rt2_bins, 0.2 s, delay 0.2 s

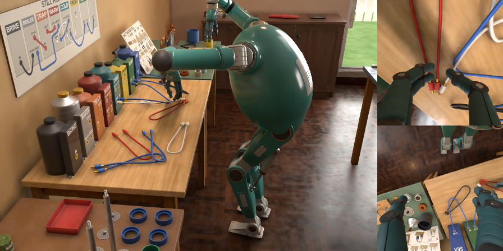R 327 -176 300, 0 0 -100, 0 100 0, 126, tips 0 -75 146, 12 74 147, -12 74 147. L 423 151 56, 3 -1 -100, 92 -40 3, 22, tips 0 20 146, 12 -19 147, -12 -20 147. Base. Camera -355 1824 821, 34 -82 -45, -93 -38 -2

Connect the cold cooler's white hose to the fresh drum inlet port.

0 128 128 128 128 128 128 0 128 128 128 128 128 128 128 128 128 128 128 119 128 128 128 210 128 128 128 128 128 128 128 128 128 128 128 128
